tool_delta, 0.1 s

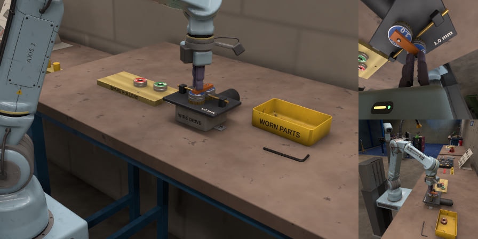R 54 371 986, 1 100 1, 34 0 -94, 8. Camera 478, 1 43 90, 100 -2 0

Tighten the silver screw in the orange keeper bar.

R500501500500499468515
